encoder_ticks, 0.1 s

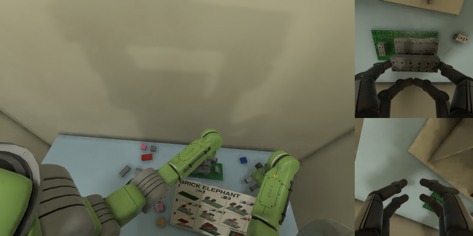R joints 23 -33 50 78 141 117 -6, 357 -314 129, 0 0 -100, -56 83 0, 24, tips 18 -20 146, 18 20 146, -18 20 146, -18 -19 146. L joints -37 -2 47 38 25 -95 -20, 452 -67 95, 9 1 -100, -6 100 0, 88, tips 18 54 146, 18 -50 146, -18 -7 139, -18 6 139. Torso joints 833. Base. Camera 104 11 929, 57 10 -81, 17 -99 0
2309,1668,2622,2940,3650,3383,1977,24,18,-20,146,18,20,146,-18,20,146,-18,-19,146,1622,2027,2580,2484,2333,967,1820,88,18,54,146,18,-50,146,-18,-7,139,-18,6,139,833,0,0,2048

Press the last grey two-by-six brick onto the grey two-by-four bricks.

2309,1668,2622,2940,3650,3383,1977,24,18,-20,146,18,20,146,-18,19,146,-18,-19,146,1627,2032,2566,2482,2325,986,1808,74,18,15,140,18,4,132,-18,-2,137,-18,1,137,833,0,0,2048
